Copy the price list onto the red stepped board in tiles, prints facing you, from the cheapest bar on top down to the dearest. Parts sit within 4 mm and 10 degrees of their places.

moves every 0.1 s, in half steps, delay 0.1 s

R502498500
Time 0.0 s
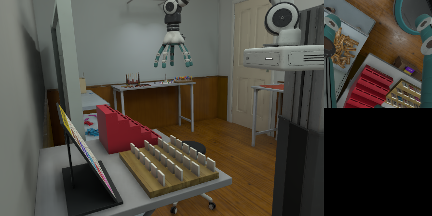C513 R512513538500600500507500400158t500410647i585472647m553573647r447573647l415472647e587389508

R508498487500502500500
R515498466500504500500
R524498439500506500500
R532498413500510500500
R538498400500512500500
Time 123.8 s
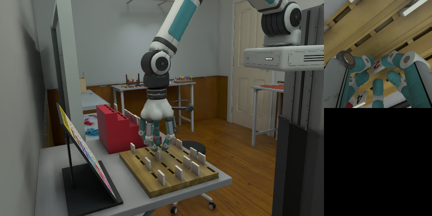C513 R493571425500600500410500456029t500478647i522493646m513518647r487518647l479493646e549429458

R502516502
R500518502
R500516500t500504500i497501500m498497500r502497500l503501500
R500510500t500508500i494502500m496494500r504494500l506502500
R502504502t500506500i491503500m494492500r506492500l509503500
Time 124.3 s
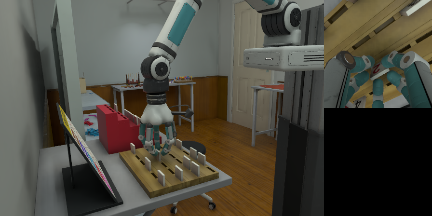C513 R493575425500600500410500456026t500480647i520493647m513517647r488517647l480493647e548433457

Rt500506500i495502500m497495500r503495500l505502500
R502498502t500504499i494502499m499499499r500500499l506502499
Ri496502497m497496497r503496497l504502497
Rt500504497i492504495m494492495r506492495l508504495
Rt500506496i489505493m492488493r509488493l511505493
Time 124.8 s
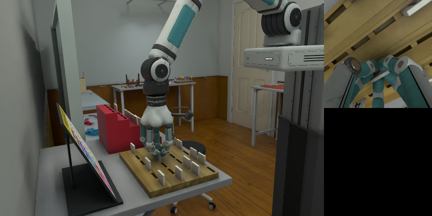C513 R493576425500600500410500456015t500487646i514494647m509514647r490514647l486494647e548433457

R502492502t500506496m492489493r508488493
R502482502t500499500i498502499m498496498r502496498l502503499
R502464502
R502446502
R497428510498500500500
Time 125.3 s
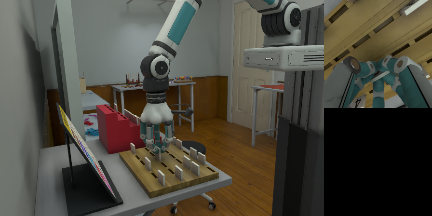C513 R493571425500600500410500456011t500488645i512493646m508512646r493512646l488494646e550428458

R487414524496500499500
R472414545496500497500
R457428565496500497500
R447448580496502497500
R440464589496500499500
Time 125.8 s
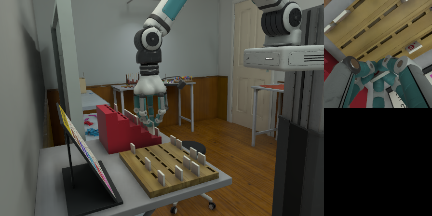C513 R487552433501600497410500457011t500488645i512493646m508512646r493512646l488494646e553418467

R437474592496500499500
R439478593496500499500
R439480593496500499500
R439480591496500499500
R440480589496500499500
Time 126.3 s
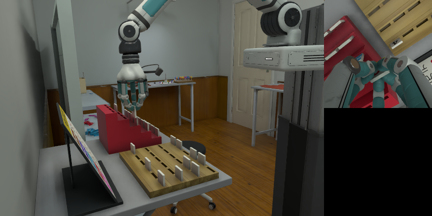C513 R470545457502600493410499457011t500488645i512493646m508512646r493512646l488494646e547419481

R442482587496500499500
R447490578496500499500
R459502563
R474510541
R489514521
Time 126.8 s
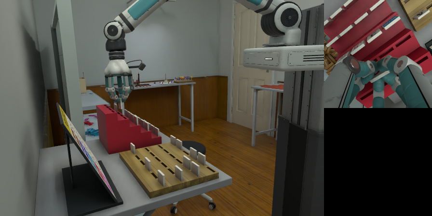C513 R455543478503599489410498457011t500488645i512493646m508512646r493512646l488494646e540427492

R499512506
hold
hold
R502498500498500500500
hold
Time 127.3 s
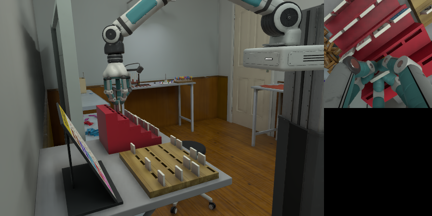C513 R453545481503599490410498457011t500488645i512493646m508512646r493512646l488494646e539429493

hold
hold
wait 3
R502504502
R501508504
R501510506
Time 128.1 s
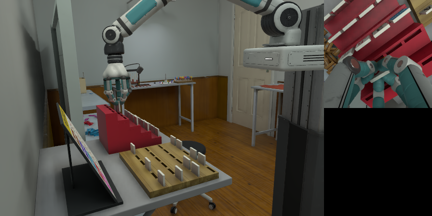C513 R453546481503599489410498457011t500488645i512493646m508512646r493512646l488494646e539430493

R499508508
R499508510
R499506510502500500500
R504508503508500503500
R507508493511500506500
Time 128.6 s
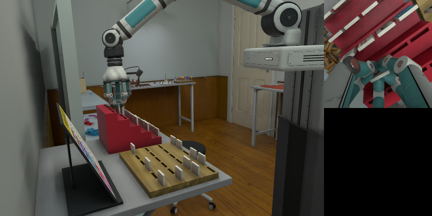C513 R453549482502600491410498457011t500488645i512493646m507512646r493512646l488494646e538432493

R508506489513500508500l502503498
R505504493511500508500
R504502499
R504500501502500500500
hold
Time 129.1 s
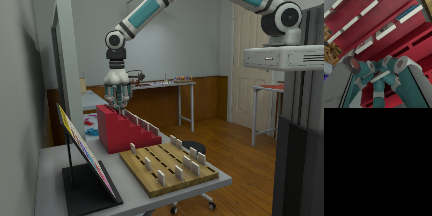C513 R453551481498600499410498457011t500488645i512493646m507512646r493512646l488494646e539430490

hold
hold
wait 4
R504498503i499503499m499496498r501496498
Rt500497501i502502500m501499499r499499499l498502500
R504498503t500492501i507500500m504504500r495504500l493500501
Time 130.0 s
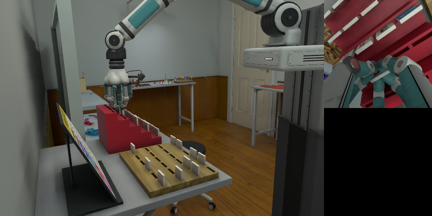C513 R454551481498600499410498457011t500488645i512493646m507512646r493512646l488494646e539430490

R504498503t500490501i509500501m506506500r494506500l491499501
Ri508500501r494505501l492499501
R504494503
R504486503r499501500l498500500
R504474503
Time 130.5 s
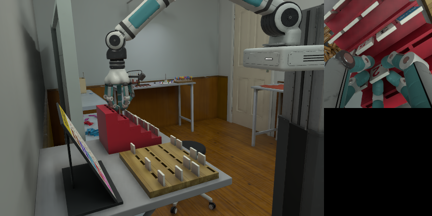C513 R454550481498600499410498457029t500477646i521493647m513518646r487518647l479493646e539430490

R506460497
R514454488
R535472462
R557498439
R568516426
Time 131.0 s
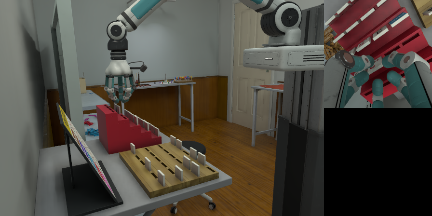C513 R457542477498600499410498457029t500477646i522493647m513518646r487518646l478493646e543423488

R569524425
R569528425500500498500
R568528426
R568526426i499500500
R568526426
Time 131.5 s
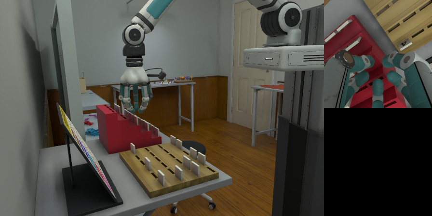C513 R477550454499600500410499457029t500477646i522493647m513518646r487518646l478493646e550417475

R569526424
R567526424
R566526426
R568526426500500498500
R568526426
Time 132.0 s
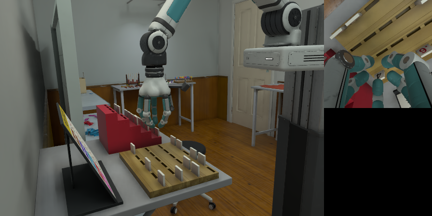C513 R493557435499600500410499457029t500477646i521493647m513518646r487518646l478493646e554417466

R568526426
R566526430
R559528435
R547530450
R535530464
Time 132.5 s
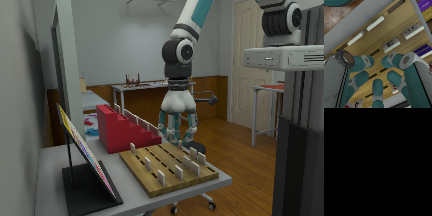C513 R512565414500600501410500457029t500477646i521493647m513518646r487518646l478493646e560421451

R519526482
R507518495
R502508500
hold
hold
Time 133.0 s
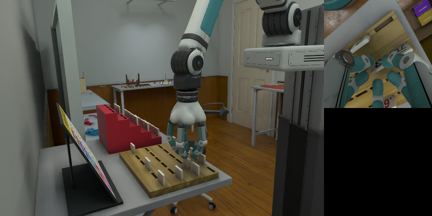C513 R515571410500600500410500457029t500477646i521493647m513518646r487518646l478493646e560424449

hold
R501506504
R501514504
R500518502
R500518500t500501500i498500500m499499500r501499500l501500500
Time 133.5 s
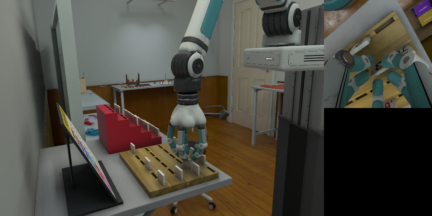C513 R515573410500600500410500457029t500477646i521493647m513518646r487518646l478493646e559426448

R500514502t500505500i495501500m497496500r503497500l504501500
R500506502t500508500i492503500m495493500r505494500l508502500
R500500502t500510500i495502500m494492500r506492500l510503500
Rt500505500i494502500m497496500r503496500l505502500
Rt500504500i495502499m501500499r499500499l505503499
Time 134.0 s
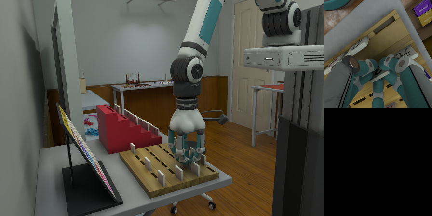C513 R515576410500600500410500457015t500486647i516494648m509513648r491513647l485494647e558428447

Rt500501499i494503497m497495497r503495497l504503497
Rt500504497i491504494m494491494r506491494l509504494
R502496500t500506496i488505492m492488493r508488493l511505493
R502488500t500503498i493504495m495492495r505492496l506504496
R502476502t500499500i498503498m498496498r501497498l502503499
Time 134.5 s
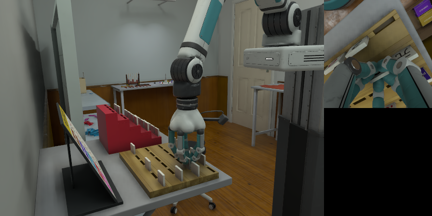C513 R515575410500600500410500457010t500489645i511494646m508512646r493512646l488494646e558428447

R501456504
R497442510
R476440531498500500500r502496498
R452446556496500497500
R438456572496500497500
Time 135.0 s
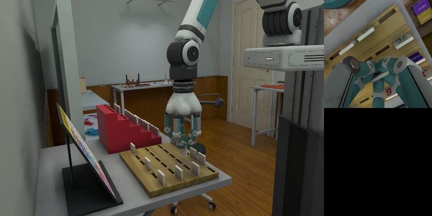C513 R511563414500600499410499457012t500488645i512494646m508512646r492513646l488494646e560420452

R431464577496500499500
R431468577496500499500
R431468577
R431468579498500500500
R431468579496500499500
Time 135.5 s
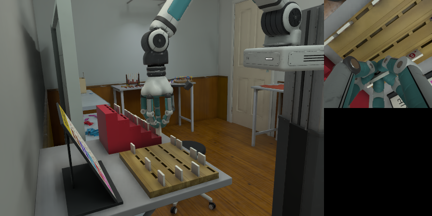C513 R492554434501600496410499457012t500488645i512494646m508512646r492513646l488494646e555417466

R431468579496500499500
R431468579496500499500
R431468579
R431470579498500500500
R433472578496502499500
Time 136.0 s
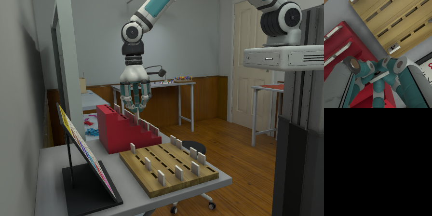C513 R471545457503600492410499457012t500488645i512494646m508512646r492513646l488494646e547419481

R438476572
R450488560498500500500
R462502545
R478512525
R495514509
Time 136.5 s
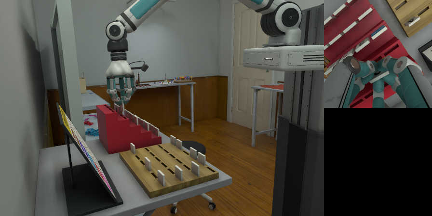C513 R458544471503599490410499457012t500488645i512494646m508512646r492513646l488494646e542425488

R502508502
hold
R502498502498500500500
hold
hold
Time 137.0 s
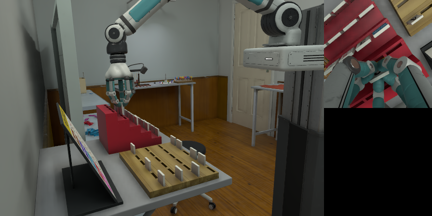C513 R458545471503599489410498457012t500488645i512494646m508512646r492513646l488494646e541427488

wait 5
R502504502
R501508504
R501510506
R501508508
R499508510
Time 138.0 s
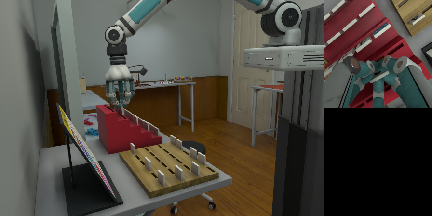C513 R458547471503599489410498457012t500488645i512494646m508512646r492513646l488494646e540428488

R499506510502500502500
R502506502508500503500
R507506495511500506500l502503498
R507508491513500508500
R507506493511500508500
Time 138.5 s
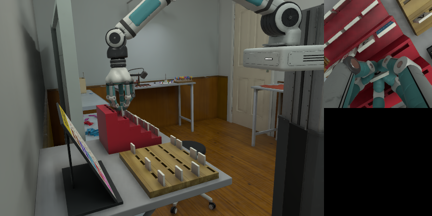C513 R458550472501600494410498457012t500488645i512494646m507512646r493513646l488494646e540428487

hold
R502498500502500500500
hold
hold
hold
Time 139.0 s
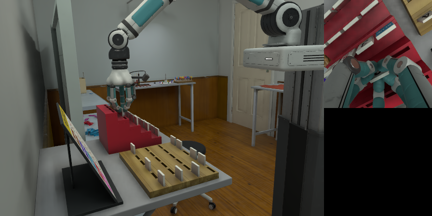C513 R458551471498600499410498457012t500488645i512494646m507512646r493513646l488494646e541428485

hold
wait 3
R504500503m499496498r501496498
R506500503t500497501i502502500m501499499r499499500l498501500
Rt500492501i507500500m504504500r496504500l493500501
Rt500490501i509499500m506505500r494505500l491499501
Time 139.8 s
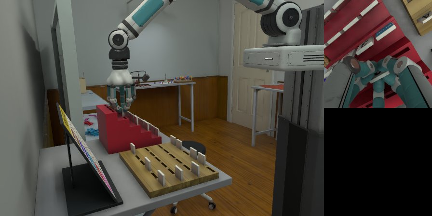C513 R458551471498600499410498457012t500487645i512494646m508513646r492513646l487494645e541427485

R503498504i509499501m506505501r494505501l491499501
R501494504m503503501l495499501
R502484502i502500500r499502500l498500500
R504474503
R514462504
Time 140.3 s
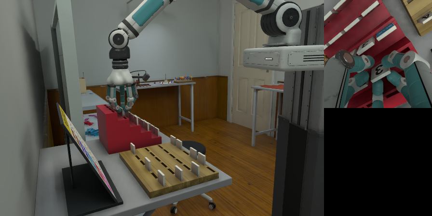C513 R458550471498600499410498457029t500477646i522493646m513518647r486518647l478493647e541427485

R526456503
R555476493
R584506479
R595528466
R590538460500500498500
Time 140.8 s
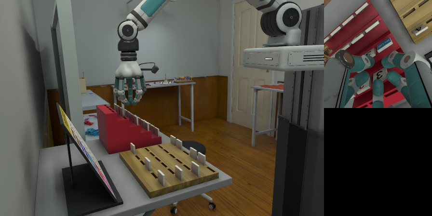C513 R469544469498600499410498457030t500477646i522493646m513518647r487519646l478493646e548417485

R587544455
R587544455500500498500
R589544455
R589544455
R585544457
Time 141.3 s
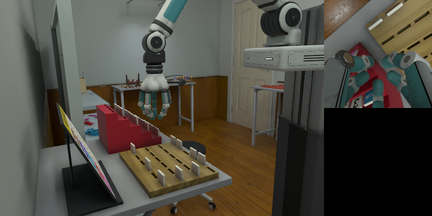C513 R495557456499600500410499457030t500477646i522493646m513518647r487519646l478493646e554413475

R576544462500500498500
R560542472
R543540480
R523530491
R510520499
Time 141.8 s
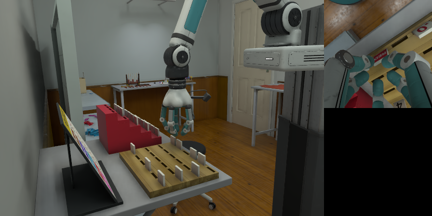C513 R511568447500600500410500457030t500477646i522493646m513518647r487519646l478493646e555415468

R504508503
hold
R502498500
hold
hold
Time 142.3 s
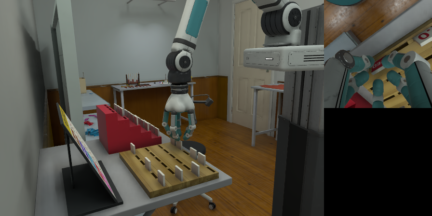C513 R512571447500600500410500457030t500477646i522493646m513518647r487519646l478493646e554417467

hold
R500506502
R500514502
R500518502
R500518502t500501500m498498499r500499500l501500500
R500514502t500505500i496501500m496495499r502497500l504501500
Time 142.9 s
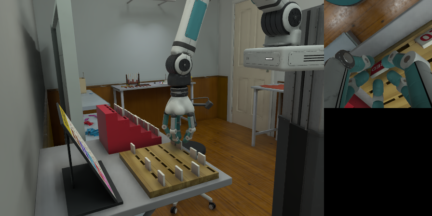C513 R512574447500600500410500457030t500477646i522493646m513518647r487519646l478493646e552420466

R502508502t500508500i493502500m495493499r504494500l508502500
Rt500510500i490503500m497496500r506492500l510503500
Rt500505500i496501500m499498500r503496500l505502500
Rt500503500i502500500m501501500r500501500l505502500
Rt500501498i496502497m497495497r502496497l504502497
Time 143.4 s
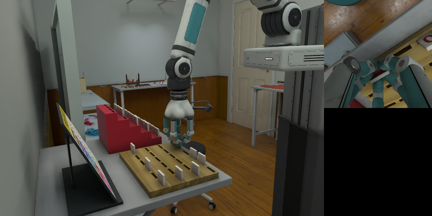C513 R511576447500600500410500457015t500487647i515494647m510514647r491514647l486494647e551421466

Rt500504497i491504495m494491495r505492495l508504494
Rt500506496i488505493m492489493r507489493l511505492
R502488502i490505494m493490494
R502476502t500499501i499502500m499497499r500497499l501502499
R502458502i500502500
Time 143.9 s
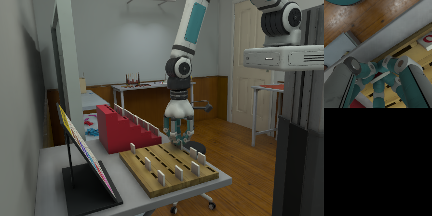C513 R511575447500600500410500457009t500490644i512494644m507512645r493512645l489495645e551421466

R500442502
R487422506498500500500
R472414510496500499500
R449420519494500497500
R430432525494500497500
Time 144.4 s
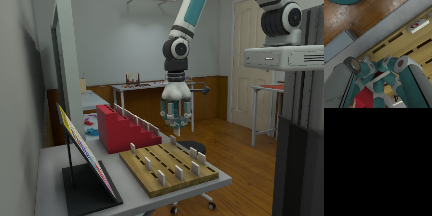C513 R507557448500600498410499457012t500488645i512494645m507513646r492513646l488494645e559409473

R413450529494500497500
R407462530494500499500
R405472534496500499500
R405474534496500499500
R407478532494500499500
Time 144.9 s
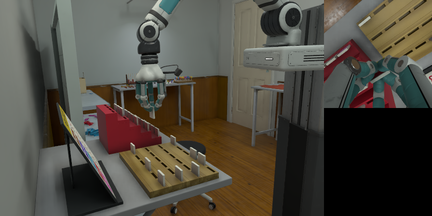C513 R485546455502600494410499457012t500488645i512494645m507513646r492513646l488494645e554412479

R413482531
R428492525496500499500
R445502519
R470512512498500502500
R491514505
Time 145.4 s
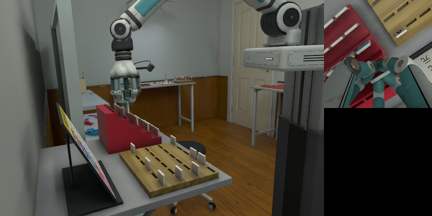C513 R464543461504599490410499457012t500488645i512494645m507513646r492513646l488494645e544423484

R502508502
hold
hold
hold
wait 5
R502504502
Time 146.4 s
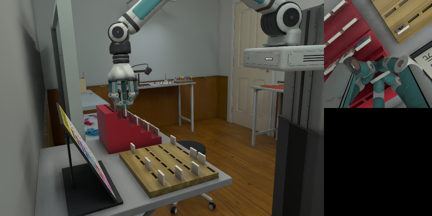C513 R462545462503599489410498457012t500488645i512494645m507513646r492513646l488494645e543424484

R501508504
R501510506
R499508508498500500500
R499508510
R499508510500500500500
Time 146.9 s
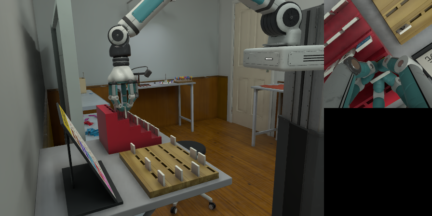C513 R462548462503599489410498457012t500488645i512494645m507513646r492513646l488494645e542426484

R502508502506500503500
R505506495511500506500
R507506491513500508500
R507504493513500506500
R504502499
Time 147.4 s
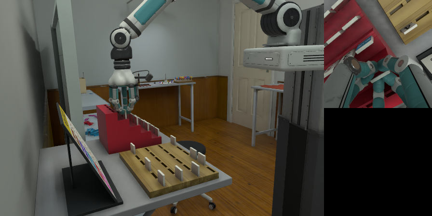C513 R462551462499600496410498457012t500488646i513494645m507513646r492513646l488494645e542426482

hold
R502498502500500502500
hold
hold
hold
hold
